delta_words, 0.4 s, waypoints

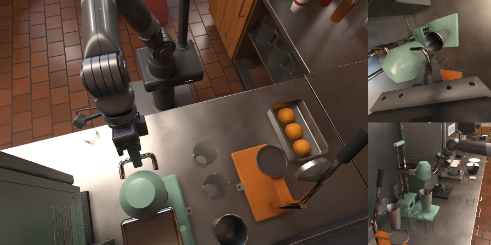R -96 529 114, 15 85 -51, -24 53 81, 12. Camera 1808, 3 93 38, 100 -4 0

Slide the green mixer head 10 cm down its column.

R down 2 open 12
